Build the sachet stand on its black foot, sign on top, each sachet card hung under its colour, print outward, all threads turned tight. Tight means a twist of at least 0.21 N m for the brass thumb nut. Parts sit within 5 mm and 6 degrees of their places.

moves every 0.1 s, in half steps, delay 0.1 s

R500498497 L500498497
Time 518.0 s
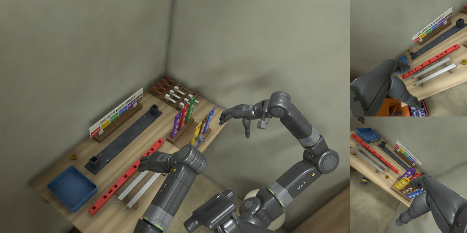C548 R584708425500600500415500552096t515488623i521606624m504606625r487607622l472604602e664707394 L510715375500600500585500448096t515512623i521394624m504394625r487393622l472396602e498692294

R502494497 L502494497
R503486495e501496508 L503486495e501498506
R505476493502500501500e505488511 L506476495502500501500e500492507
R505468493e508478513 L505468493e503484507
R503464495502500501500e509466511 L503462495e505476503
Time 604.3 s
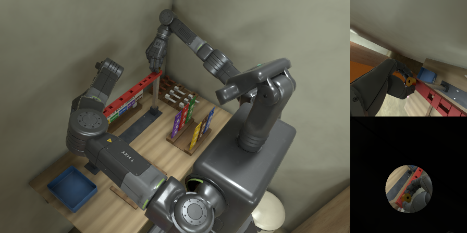C548 R504703505500600501455501411020t516529624i523565625m506564625r490543556l478542551e565669476 L440702419505598480592503540021t516471624i524436625m507435625r490457555l478458551e460644360

L501488496
hold
hold
hold
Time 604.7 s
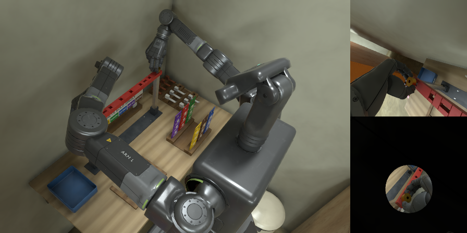C548 R504703505500600501455501411020t516529624i523565625m506564625r490543556l478542551e565669476 L440701418505598480592503540021t516471624i524436625m507435625r490457555l478458551e460644359

hold
R501496496
R501498496 L501500496501500498500
R501500496501500498500 L501504496504498495500
R499502494 L501508496
R499502494 L501508496
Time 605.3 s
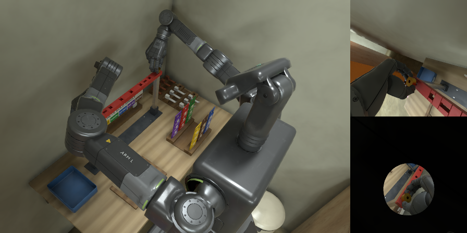C548 R503703505501600501455501411020t516529624i523565625m506564625r490543556l478542551e564669476 L440702418507598481591501541021t516471624i524436625m507435625r490457555l478458551e459644359

L502506497
Rt500517495m501492497
Lt501482494
L500498497
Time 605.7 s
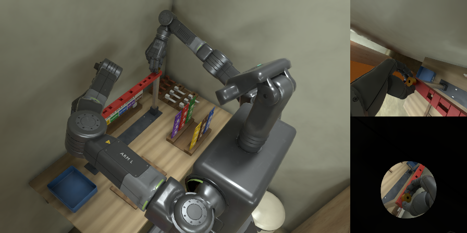C548 R503703505501600501455501411020t516529624i523564625m507564624r490543556l478542551e564669476 L440703418507598481591501541021t516471624i524435625m507435625r490457555l478458551e459645359

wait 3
L501498496
hold
hold
Lt502484495i498509497m499506498
Lt501493498i499504499m500502499
Lt500501500i500499500m500499500
Lt500501500
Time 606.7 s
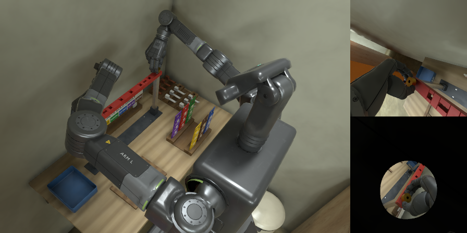C548 R503703505501600501455501411020t516529624i523564625m507564625r490543556l478542551e564669476 L440703418507598481591501541024t515473624i524434625m507433625r490457555l478458551e459645359

Lt500501500i500498500m500498500
Lt500502500i500498500m500498500
Lt500505500i500495500m500495500r500500501
Lt500507500i500494500m500494500r500501502l500500503
Li500495500r500502506l501502505
Li500497500r500501504l501503506
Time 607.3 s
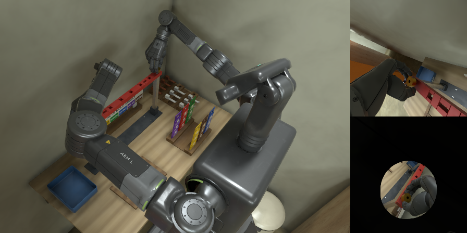C548 R503703505501600501455501411020t516529624i523564625m507564625r490543556l478542551e564669476 L440703418507598481591501541037t515479624i524428625m507427625r490458558l478458553e459645359

L501496496r500501506l500501503
L501480496r500501505l500500502e505480504
L500460497l500500502e509462502
L500450497506496502500e505460496
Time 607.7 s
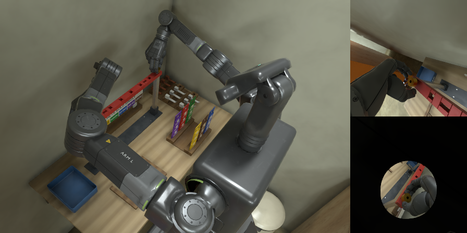C548 R503703505501600501455501411020t516529624i523564625m507564625r490543556l478542551e564669476 L440700418507598481591501541039t515480624i524427625m507426625r490460565l478460557e460641359

L501454496511490506500r500500501
L499470494518482509500l500500501
L499488494524478511500
L499510494520482510500
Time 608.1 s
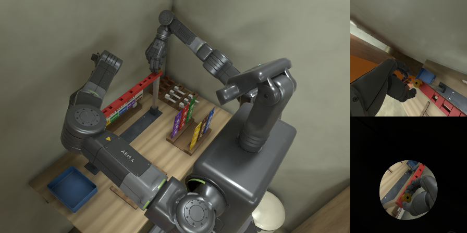C548 R503703505501600501455501411020t516529624i523564625m507564625r490543556l478542551e564669476 L440694418503600493586500550039t515480624i524427625m507426625r490460566l478460559e458637355

L501524496514488508500l501501501
L500524497508494503500
hold
hold
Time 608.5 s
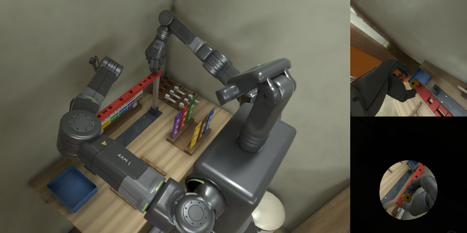C548 R503703505501600501455501411020t516529624i523564625m507564625r490543556l478542551e564669476 L440698418500600500583500555039t515480624i524427625m507426625r490460566l479461560e457640354

hold
L502508497t500496500i500504500m500504500
L504518495500498500500t500495500i500502500m500502500
L502526494t500498500
L501522496t500497500i500502500m500501500
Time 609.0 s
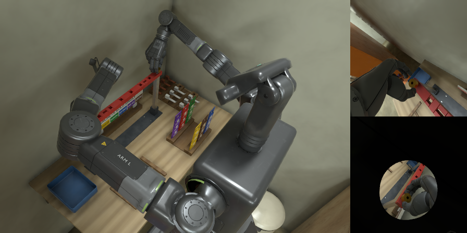C548 R503703505501600501455501411020t516529624i523564625m507564625r490543556l478542551e564669476 L440701418501600500583500556033t515477624i524429625m507429625r490460566l479461560e457642354

L501514496t501491498i500506499m499505499r500500498l500499498
Lt500498500i500501500m500501500r499500500l500499500
Lt500502500r500500501
Ll500500501
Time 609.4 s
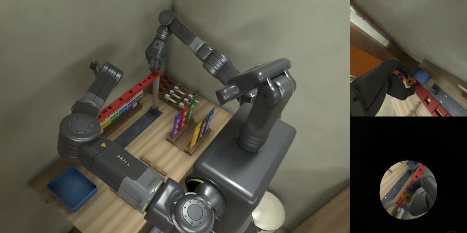C548 R503703505501600501455501411020t516529624i523564625m507564625r490543556l478542551e564669476 L440703418500600500583500556026t515472624i524432625m506431625r490460565l479460559e456643354

hold
hold
L500498497502502501500t500496500i500505500m500504500
R500500497500502500500 L498498499500504503500
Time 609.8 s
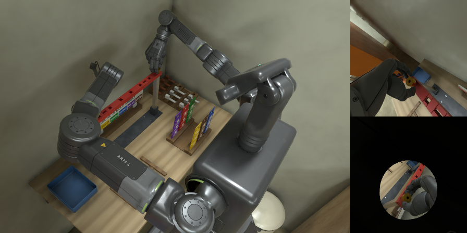C548 R503703505501600501455501411020t516529624i523564625m507564625r490543556l478542551e564669476 L440703418500600500583500555030t515476624i524431625m507430625r490460566l479460560e456643354

R500500497499510502500 L500498497500512503500i500505500m500504500
R501500498500526503500 L501498498500526500500t500497500i500504500m500504500e494488485
R503500500502560501500 L500498497500562500500t500499500i500501500m500501500
R504500498502594501500 L500498497500596500500t501491498i499504499m499503499r500500498l500500498
